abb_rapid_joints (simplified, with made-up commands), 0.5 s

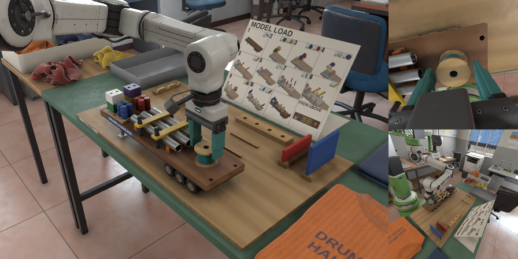R joints -19 77 100 113 -74 -86 -77, 622 -238 118, 0 0 -100, -31 -95 0, 68. Torso joints 446. Base. Camera -16 -607 606, 73 46 -51, 52 -85 -2
MoveAbsJ [-19.5,77.1,100.5,113.1,-74.1,-85.7,-77.4], v10, fine, tool0;
g_MoveTo 68.1;
Set_torso [445.8];
Set_base [0.0,0.0,0.0];

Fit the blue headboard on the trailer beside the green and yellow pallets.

MoveAbsJ [-15.0,81.8,92.3,108.5,-81.5,-90.4,-75.6], v200, fine, tool0;
g_MoveTo 28.1;
Set_base [0.1,-0.2,0.0];
